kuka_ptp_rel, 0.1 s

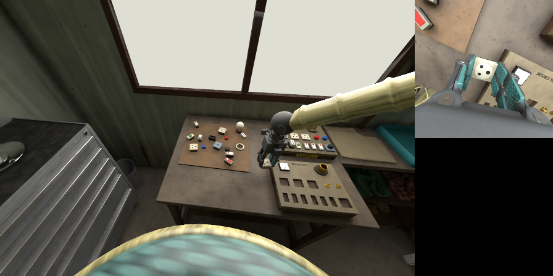R joints 130 34 32 123 105 47 54, 610 -185 100, 1 0 -100, 20 -98 0, 44. Torso joints 640. Base. Camera 131 13 691, 70 12 -71, 17 -99 0

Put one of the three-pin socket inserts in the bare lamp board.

PTP_REL {A1 0.43, A2 2.05, A3 0.00, A4 1.08, A5 -1.07, A6 1.28, A7 -10.69}
GRIP(31.7)
